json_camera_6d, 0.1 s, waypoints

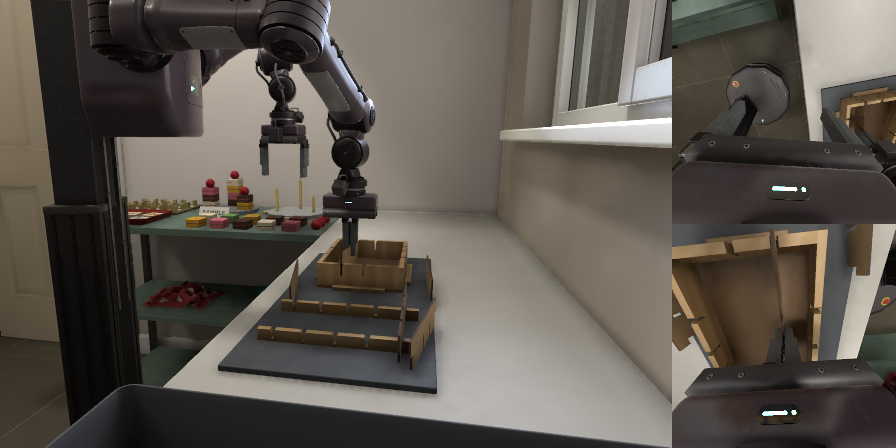R 31 55 961, 0 98 20, -98 -4 19, 2. L -137 -137 1168, -1 98 19, 89 9 -45, 110. Base. Camera 301, 0 -98 -19
{"right": {"position": [0.031, 0.055, 0.961], "rotation": [-0.192, 0.194, -0.962, -0.981, -0.036, 0.188], "gripper": 0.002}, "left": {"position": [-0.137, -0.137, 1.168], "rotation": [0.462, -0.167, 0.871, 0.887, 0.094, -0.453], "gripper": 0.110}, "base": [0.000, 0.000, 0.000]}

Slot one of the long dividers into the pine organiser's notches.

{"right": {"position": [0.031, 0.068, 0.964], "rotation": [-0.197, 0.194, -0.961, -0.980, -0.042, 0.193], "gripper": 0.000}, "left": {"position": [-0.136, -0.137, 1.169], "rotation": [0.471, -0.164, 0.867, 0.882, 0.095, -0.461], "gripper": 0.110}, "base": [0.000, 0.000, 0.000]}
